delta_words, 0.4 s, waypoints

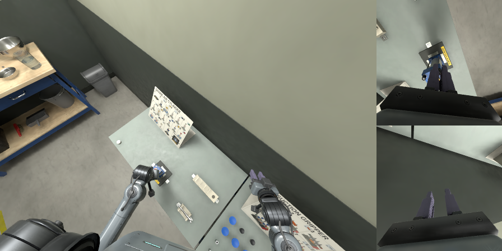R 343 678 56, 18 71 68, -97 1 25, 30. L -206 820 52, 0 100 0, -99 0 -16, 9. Base. Head 15 64. Camera 992, 0 90 44, 100 0 0

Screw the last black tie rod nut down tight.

R right 0 L left 8 down 1 away 3 cw 55 close 3 B500500500 E500500
